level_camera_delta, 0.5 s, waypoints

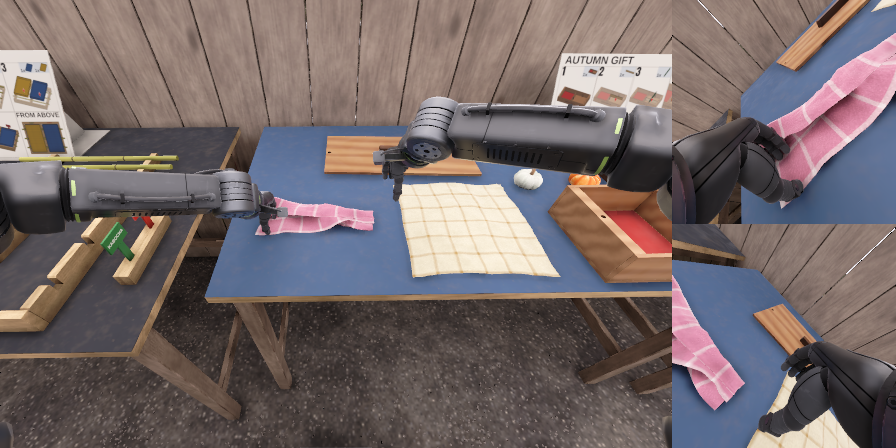R 121 370 475, 0 100 1, -12 -1 99, 60, tips 13 3 105, 18 76 105, 3 76 105, -11 76 102, -23 77 91. L -158 469 457, 0 100 4, -2 4 -100, 36, tips 12 -15 104, 18 -64 105, 3 -63 105, -10 -64 102, -23 -65 92. Base. Head 0 46. Camera 482, 0 72 69, 100 0 0

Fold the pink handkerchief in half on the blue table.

R499501500500499501500t500500500i500499500m500500500r500500500l501499500 L500503500500500500480t502484497i500509498m500505499r500506500l500506500 B500500500
